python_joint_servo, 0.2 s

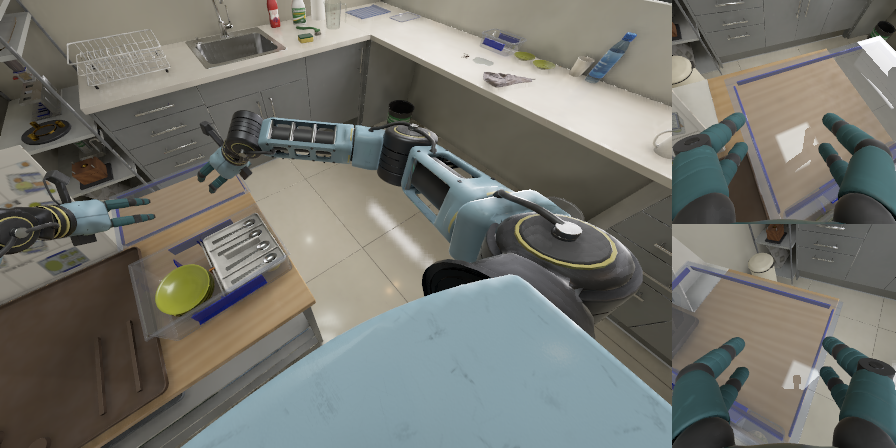R joints 72 26 -76 80 -124 54 -56, 657 -29 147, 58 35 -74, 43 -90 -9, 80, tips 19 -49 131, 19 48 131, -19 49 131, -19 -49 131. L joints 74 51 -80 88 -106 45 -73, 653 203 146, 59 -34 -74, -40 -91 10, 79, tips 19 48 131, 19 -48 131, -19 -50 131, -19 48 131. Torso joints 710. Base. Camera 114 -38 578, 46 -31 -83, -55 -83 0
right.servo_j([1.253, 0.450, -1.324, 1.402, -2.173, 0.935, -0.976])
right.gripper.move(0.080)
right.move_thumb(0.019, -0.049, 0.131)
right.move_index(0.019, 0.048, 0.131)
right.move_middle(-0.019, 0.049, 0.131)
right.move_ring(-0.019, -0.049, 0.131)
left.servo_j([1.292, 0.891, -1.391, 1.528, -1.845, 0.786, -1.280])
left.gripper.move(0.079)
left.move_thumb(0.019, 0.048, 0.131)
left.move_index(0.019, -0.048, 0.131)
left.move_middle(-0.019, -0.050, 0.131)
left.move_ring(-0.019, 0.048, 0.131)
torso.move(0.710)
base.move(0.000, 0.000, 0.000)

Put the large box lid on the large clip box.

right.servo_j([1.217, 0.563, -1.334, 1.667, -2.251, 0.997, -0.826])
right.move_index(0.019, 0.048, 0.132)
right.move_middle(-0.019, 0.038, 0.131)
left.servo_j([1.261, 1.041, -1.397, 1.791, -1.944, 0.792, -1.116])
left.gripper.move(0.080)
left.move_middle(-0.019, -0.037, 0.132)
